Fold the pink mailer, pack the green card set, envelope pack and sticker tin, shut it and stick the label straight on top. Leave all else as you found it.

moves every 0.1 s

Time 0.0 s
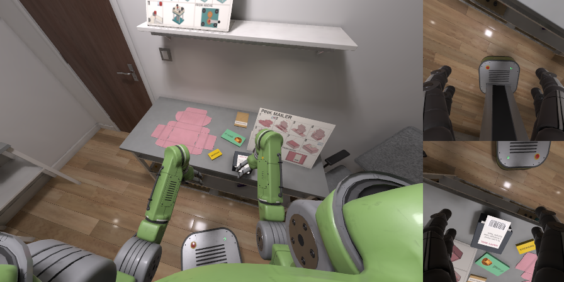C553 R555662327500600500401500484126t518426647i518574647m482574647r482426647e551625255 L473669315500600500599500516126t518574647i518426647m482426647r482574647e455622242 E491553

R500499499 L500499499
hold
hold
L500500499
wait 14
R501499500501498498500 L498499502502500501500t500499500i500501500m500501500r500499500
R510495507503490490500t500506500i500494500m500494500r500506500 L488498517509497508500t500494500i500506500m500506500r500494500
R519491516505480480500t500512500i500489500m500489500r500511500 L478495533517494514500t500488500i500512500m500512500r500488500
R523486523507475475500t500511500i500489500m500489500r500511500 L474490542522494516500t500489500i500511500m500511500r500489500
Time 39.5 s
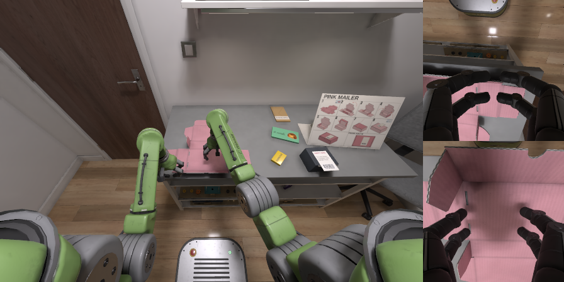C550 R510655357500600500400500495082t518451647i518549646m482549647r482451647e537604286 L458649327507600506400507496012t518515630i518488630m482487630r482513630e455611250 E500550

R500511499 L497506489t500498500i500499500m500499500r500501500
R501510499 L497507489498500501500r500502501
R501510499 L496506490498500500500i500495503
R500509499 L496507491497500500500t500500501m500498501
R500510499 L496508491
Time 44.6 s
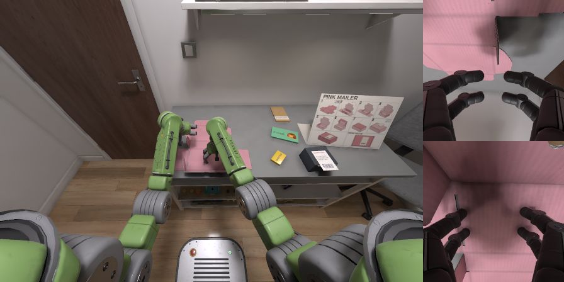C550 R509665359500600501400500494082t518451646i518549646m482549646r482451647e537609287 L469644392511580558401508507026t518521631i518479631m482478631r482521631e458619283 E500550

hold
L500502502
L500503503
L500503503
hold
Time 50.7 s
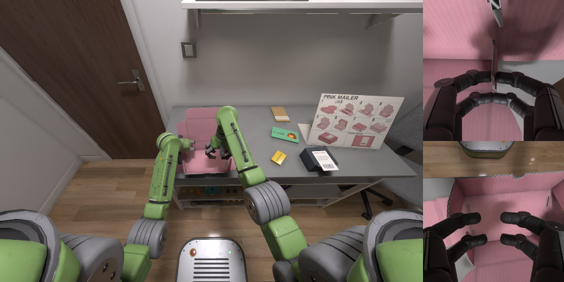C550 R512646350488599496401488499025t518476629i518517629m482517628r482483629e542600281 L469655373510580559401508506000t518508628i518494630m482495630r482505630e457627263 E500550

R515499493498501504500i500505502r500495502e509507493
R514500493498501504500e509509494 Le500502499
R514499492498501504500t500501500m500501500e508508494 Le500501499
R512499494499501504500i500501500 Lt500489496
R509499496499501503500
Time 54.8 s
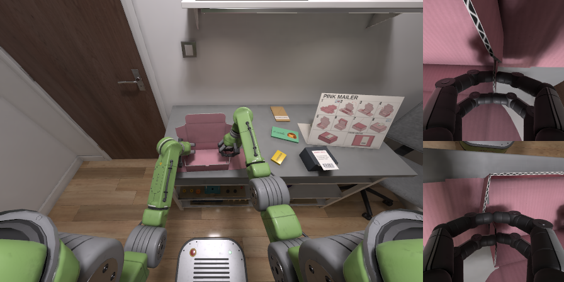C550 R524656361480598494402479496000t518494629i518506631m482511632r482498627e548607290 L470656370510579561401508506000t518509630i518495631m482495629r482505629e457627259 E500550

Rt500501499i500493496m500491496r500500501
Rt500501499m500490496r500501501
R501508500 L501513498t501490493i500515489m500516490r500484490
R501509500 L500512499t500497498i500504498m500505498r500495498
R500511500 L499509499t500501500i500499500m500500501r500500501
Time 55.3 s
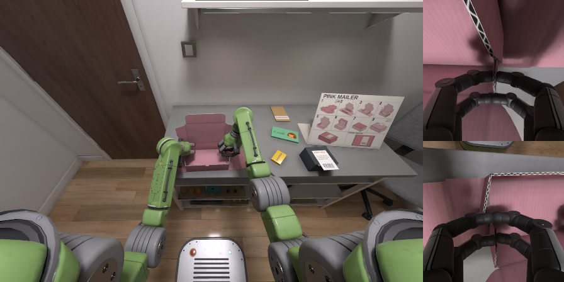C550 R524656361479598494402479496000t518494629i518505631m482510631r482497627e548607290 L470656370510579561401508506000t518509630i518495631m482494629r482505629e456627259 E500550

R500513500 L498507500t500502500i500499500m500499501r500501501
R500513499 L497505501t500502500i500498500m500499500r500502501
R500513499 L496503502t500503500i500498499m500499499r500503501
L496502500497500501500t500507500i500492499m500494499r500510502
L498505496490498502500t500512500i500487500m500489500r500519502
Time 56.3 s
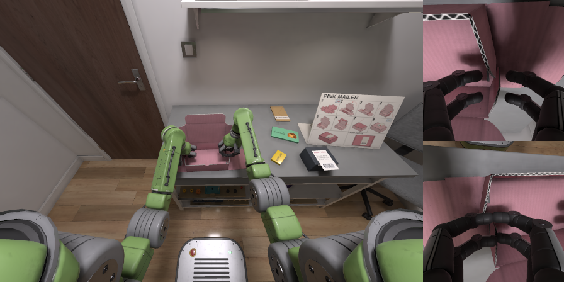C550 R524656361479598494402479496000t518494628i518505631m482510631r482498625e548608290 L468661363502595530400502499032t519524631i518477630m482476630r482525630e458620270 E500550

L500511488479496504500
L502510491481497505500
L505508494486498506500
L508506497492499507500
L510505500495499508500
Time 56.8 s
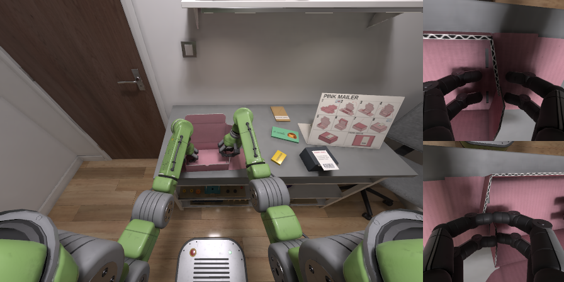C550 R524656361479598495402479496000t518494629i518505631m482511631r482498625e548608289 L469665357492600503401492494031t518524631i518476630m482476630r482524630e461613281 E500550

Rt500502500i500492496m500489495r500502503 L510505501496500508500
hold
L503502501499500502500
Rt500503499i500491495m500488494r500503502
hold
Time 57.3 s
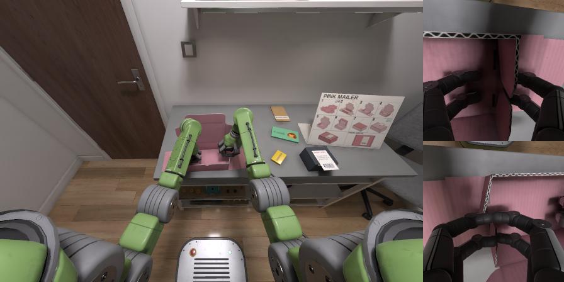C550 R524656361479598495402479496000t518494629i518505631m482511631r482498625e548608290 L471667358484599499401484494031t518524631i518476630m482476630r482524630e464611284 E500550

hold
hold
L500500500
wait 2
R500512498495501500500 L501500501t500499500i500501500m500501500r500499500
R500511498493501500500 L502500501t500495500i500505500m500505500r500495500
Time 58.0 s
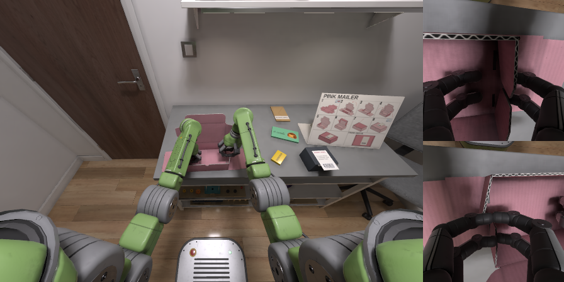C550 R524656361479598493402479496000t518494629i518505631m482511631r482498624e548607290 L471666357484599500401484494031t518523631i518476630m482476630r482524630e464611283 E500550

R500511498493500499500 L502501501
R500511498493500499500t500504498i500490494m500486493r500504501 L502501501i500505500m500504500r500495500
Rt500505498r500505501 L503501501t500498500i500505500m500504500r500495500
Ri500489493m500485493 L503501501t500498500i500505500m500504500r500495500
Ri500488493m500484492r500506501 L503501501t500497500i500505500m500504500r500495500
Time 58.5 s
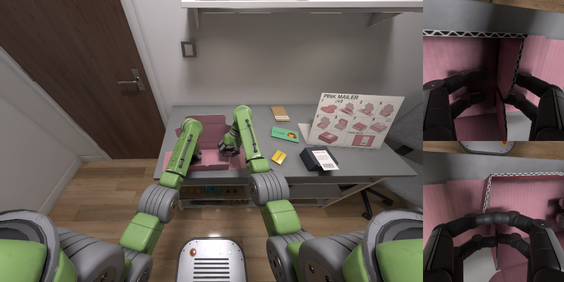C550 R524656361480597488402479497000t518494629i518505630m482511631r482498624e547605293 L473666358484599500401484494018t518518631i518484631m482483630r482517630e465611284 E500550

Rt500506497i500487492m500483491r500507500 L502501501t500497500i500505500m500504500r500495500
Rt500507496i500487491 L502501501t500496500i500505500m500504500r500495500
Ri500486491m500482490r500508499 L502501501t500496500i500505500m500504500r500495500
Ri500485490m500481489 L503501501t500496500i500505500m500504500r500495500
Rt501508496m500480489r500509498 L503502501t500496500i500505500m500504500r500495500
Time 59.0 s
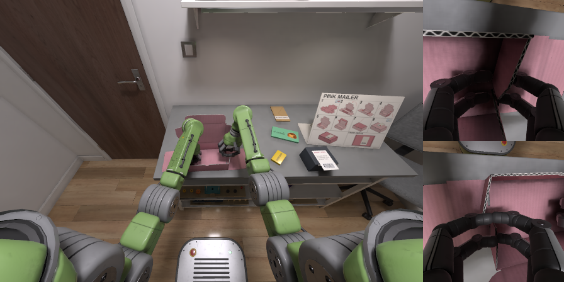C550 R524656361480597488402479497000t518494629i518504630m482511631r482498624e547605293 L474667358484599500401484494006t518513631i518491631m482489630r482510631e465611284 E500550

Rt501509495i500484489m500480488r500510498 Lt500496500i500505500m500504501r500495500
Rm500479488r500511497 L502502501t500498500m500505501r500499500
Rt500510494i500483488m500478487 L501505501t500494496i500509494m500508495r500491494
Rm500478486r500512496 L501508501t500488491i500517487m500517487r500482486
Rt500511493i500482487m500477485r500513495 L500510500t501483487i500523480m500522481r500475480
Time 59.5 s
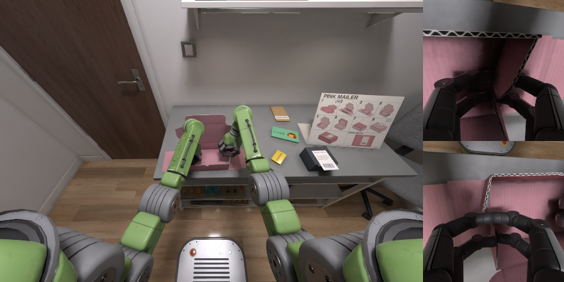C550 R524656361480597488402479497000t519494629i518504630m482510631r482498624e547605293 L475667358484599500401484494000t518511631i518494630m482491630r482509630e465611284 E500550

Ri500481486m500476485 L500512500i500523481
Rm500476484r500514494 L500515500t500484488i500523482
R499508499 L500517500m500523483r500475482
R499496498t500506496i500488491m500483489r500508498 L500518500
R500483497t500496501i500502498m500497496r500495503 L499518500
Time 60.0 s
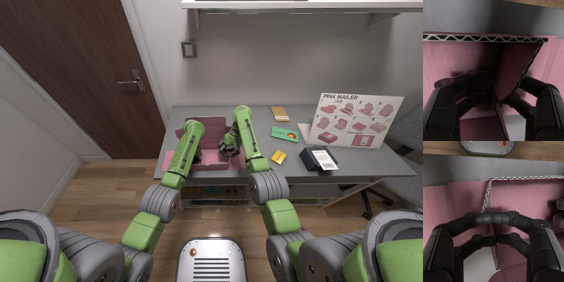C550 R524656360480597486402480498000t519494629i518504630m482509631r482497627e547604294 L475668359484599501401484494001t518512629i518495628m482491630r482509630e465612285 E500550

R506475499t500489502i500513501m500508499r500486504 L499519499
R516477500i500514501m500510500r500486503 L499520499
R531489502t500493501
R544501505
R550512507501500500500
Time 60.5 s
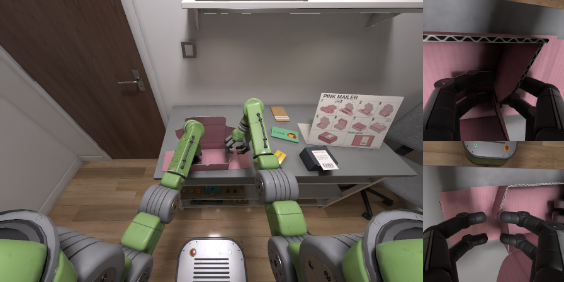C550 R536648360480597486402479498019t519483630i518518631m482517630r482483631e552599293 L475668359485599501401485494001t518512629i518495628m482491630r482509630e465612285 E500550

R549520507503500499500
R545530506507500498500
R538535506509499497500
R527530505508499498500
R515520505506500498500
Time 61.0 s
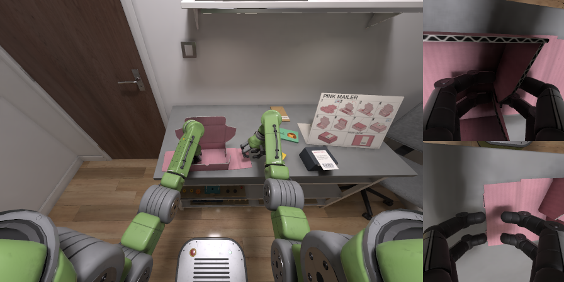C550 R557660362482598497402481495020t519482630i518518631m482518630r482482631e559611290 L475668359485599501401485494001t518512629i518495628m482491629r482509630e465612284 E500550

R506510504
hold
hold
hold
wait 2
R499503504
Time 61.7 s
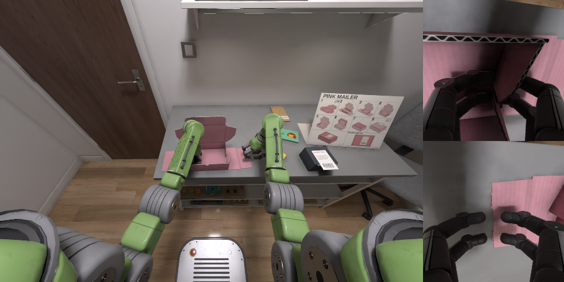C550 R559663363483599500402483495020t519482630i518518631m482518630r482482631e559613288 L475668359485599501401485494001t518512629i518495628m482491629r482509630e465612284 E500550

R499503505
hold
R499502503
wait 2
R498507503 L499518499
R496512503 L499516499
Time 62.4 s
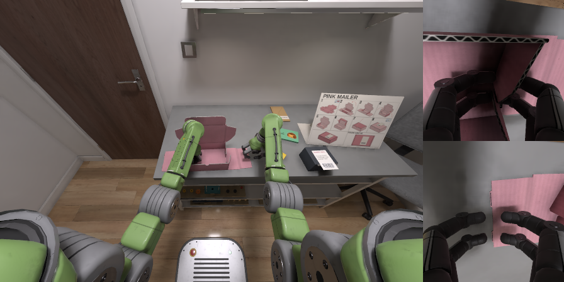C550 R559664363483599500402483495020t519482630i518518631m482518630r482482631e559613289 L475668359485599501401485494001t518512629i518495628m482491630r482509630e465612284 E500550

R495514503 L499514499
R495513502 L499513498
R494508502
R493504501
R492502500
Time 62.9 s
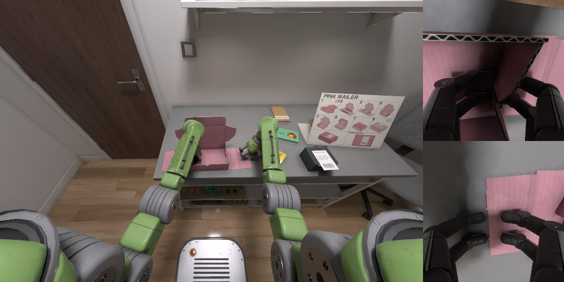C550 R556668363483599499402483495020t519482630i518518631m482518630r482482630e558615288 L475668358485599501401485494000t518512629i518495628m482491630r482509630e465612283 E500550

R492501499
R493498500
R494494501
R494490501r500502499
R493487501t500504499r500503499
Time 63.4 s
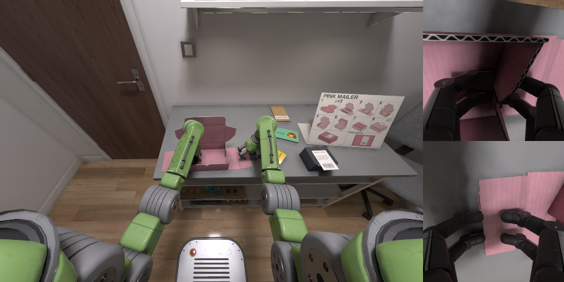C550 R554666363483599499402483495023t519479632i518518631m482518630r482479632e557614287 L474668358484599501401485494000t518512629i518495628m482491630r482509630e465612283 E500550

R491486501r500504498 L500512498
R489486501t500506498r500505498
R486487500r500506497
R485489500t500505497i500497499m500498499
R484492500t500507497i500494498m500495498r500508496
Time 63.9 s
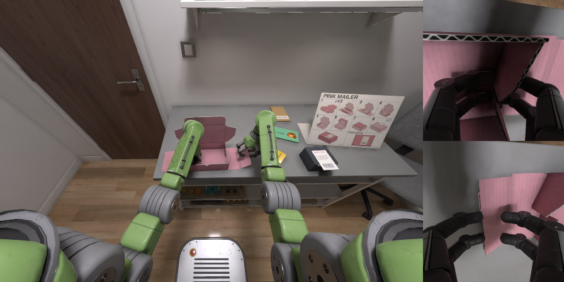C550 R550658363484599500401484495023t519479631i518518630m482517630r482479631e556610288 L474668358484599501401484494000t518512629i518495628m482491630r482509630e464612283 E500550

R484496500t500506498r500507497
R488500500
R493504501m500498499
R505510501t500502501i500498499m500498499r500504500
R514515502500499502500t500502501m500498499r500505500
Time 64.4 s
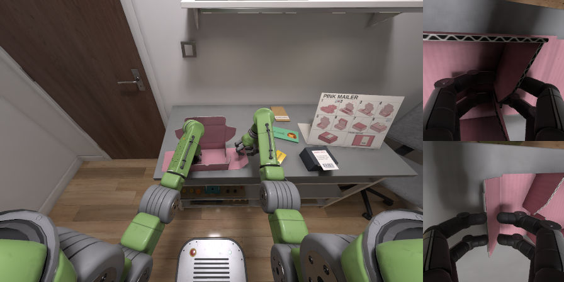C550 R549656363484599500401484495012t519485627i518512629m482512628r482485627e556609288 L475668358485599501401485494000t518512629i518495628m482491630r482509630e465612284 E500550

R516517502499499506500i500500499m500500501r500503501
R512516502499500510500t500501502i500500501m500500501r500502501
R509514501499500512500t500500501i500501501m500501501r500501501
R508512501500500512500t500499501i500502502m500501501r500500501
R505508501500500508500t500501501i500500501m500500501r500501501
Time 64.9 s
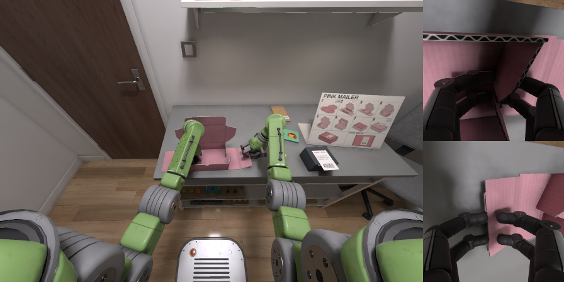C550 R555663363468595498405468495011t519485629i518512629m482512629r482486629e561612289 L475668358485599501401485494000t518512629i518495628m482491630r482509630e465612283 E500550

Rt500498501i500505501m500505501r500497501 L499512498
R500500501t500497501i500505501m500505501
Rr500497501
hold
hold
R500500500
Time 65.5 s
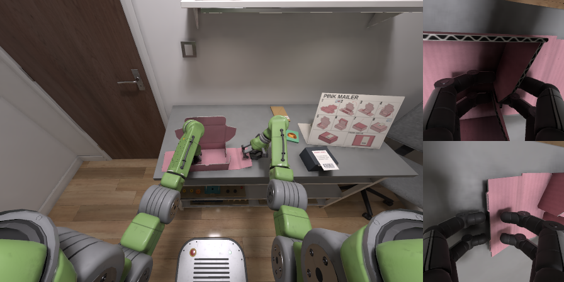C550 R556664363466594498406466495019t519482631i518517630m482517630r482483631e562612289 L475668358485599501401485494000t518512629i518495628m482491630r482509630e465612283 E500550

R500500499
R500500499
hold
hold
R499506500 L499511498
R497510501 L499510498
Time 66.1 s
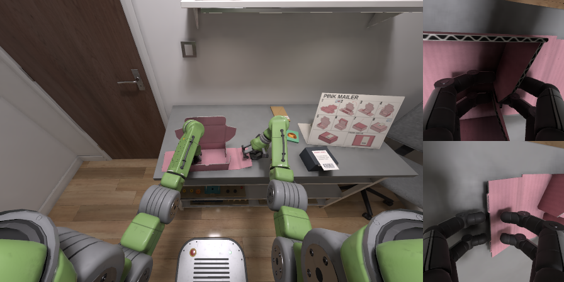C550 R556664363466594498406466495019t519482631i518517630m482517630r482483631e562612289 L475668358485599501401485494000t518512629i518495628m482491630r482509630e465612283 E500550

R494508500 L500509497
R490502500
R488500499
R488500499
R489500499
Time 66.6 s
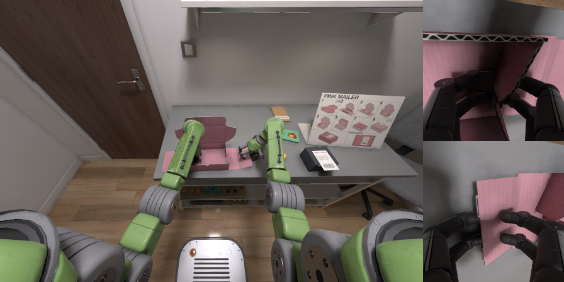C550 R551666362466594498406466495019t519482631i518517630m482517630r482482631e561613287 L475668357485599501401485494000t518512629i518495628m482491630r482509630e465612283 E500550

R489499499
R493499500
hold
R499500500
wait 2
R500500500
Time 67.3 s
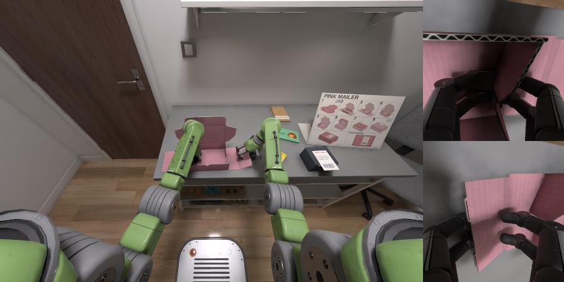C550 R548666362466594498406466495020t519482631i518518631m482517630r482482631e559613287 L475668357484599500401485494000t518512629i518495628m482491630r482509630e465612283 E500550

L500509497498501502500
L500509497498501506500
L500509497498501509500
L500509497498500510500
L499509497498500508500
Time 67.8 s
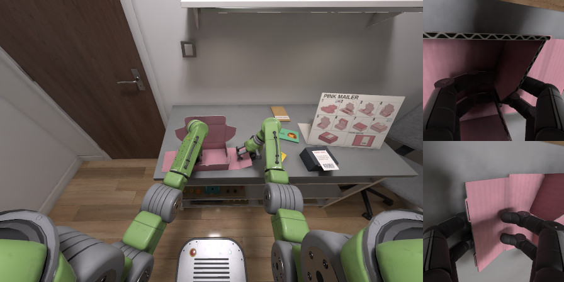C550 R548666362466594498406466495020t519482631i518518631m482517630r482482631e560613287 L475668358476597500403477494001t518512630i518495629m482492630r482509630e467611284 E500550

hold
hold
hold
L499510497496501503500
R499499500 L499510497494501503500
